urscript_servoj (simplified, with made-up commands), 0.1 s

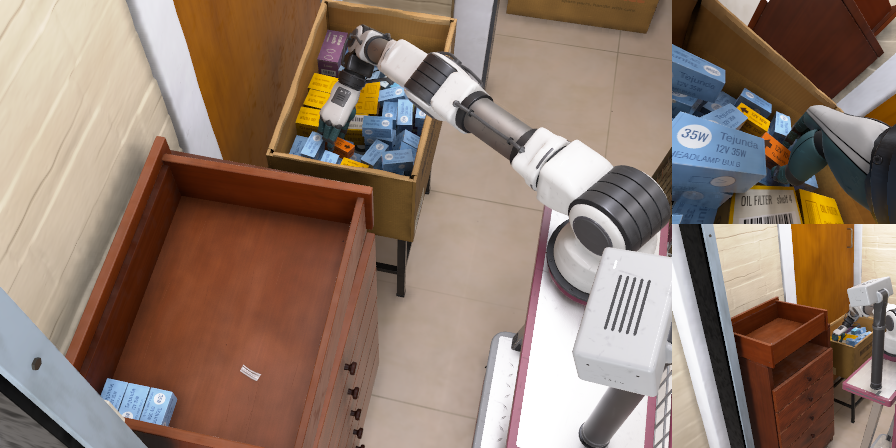R joints 35 95 -29 36 -104 -90 35, 848 -454 593, 14 22 -97, 25 94 25, 16, tips 15 26 125, 15 70 126, 6 43 74, -10 40 66. Camera 468 647 2175, 18 -48 -86, -97 -25 -6
servoj([0.6104, 1.6645, -0.5005, 0.6328, -1.8214, -1.5730, 0.6146])
rq_move(213)
set_thumb([0.015, 0.026, 0.125])
set_index([0.015, 0.070, 0.126])
set_middle([0.006, 0.043, 0.074])
set_ring([-0.010, 0.040, 0.066])

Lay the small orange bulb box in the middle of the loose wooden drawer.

rq_move(254)
set_thumb([0.015, 0.030, 0.124])
set_index([0.015, 0.065, 0.125])
set_ring([-0.010, 0.040, 0.065])
